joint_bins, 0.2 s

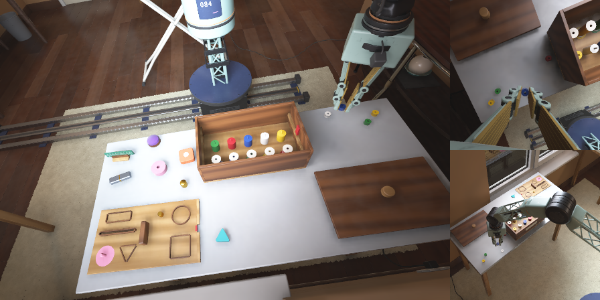R joints -22 60 74 0 45 53, 920 356 840, 1 0 -100, -52 -85 -1, 20. Torso joints 160. Camera 1353 -27 1363, -54 -2 -84, 13 99 -10

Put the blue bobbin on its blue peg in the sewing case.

137 121 135 128 129 119 17 128
